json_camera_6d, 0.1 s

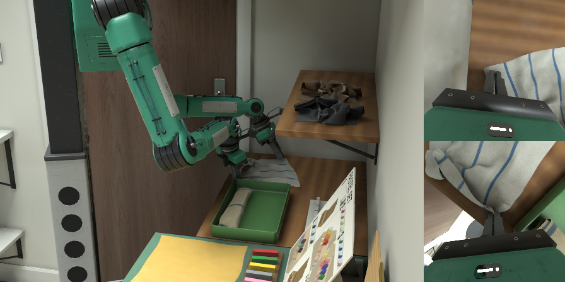R 85 127 1959, 20 83 52, 58 33 -75, 2. L 256 55 2135, 50 85 13, -35 34 -88, 5. Base. Camera 1629, -1 -94 -35
{"right": {"position": [0.085, 0.127, 1.959], "rotation": [0.789, -0.456, 0.412, 0.580, 0.329, -0.745], "gripper": 0.002}, "left": {"position": [0.256, 0.055, 2.135], "rotation": [0.792, -0.395, -0.465, -0.345, 0.339, -0.875], "gripper": 0.005}, "base": [0.000, 0.000, 0.000]}

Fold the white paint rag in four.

{"right": {"position": [0.086, 0.129, 1.958], "rotation": [0.789, -0.455, 0.412, 0.579, 0.329, -0.746], "gripper": 0.000}, "left": {"position": [0.258, 0.060, 2.138], "rotation": [0.792, -0.395, -0.466, -0.345, 0.340, -0.875], "gripper": 0.007}, "base": [0.000, 0.000, 0.000]}
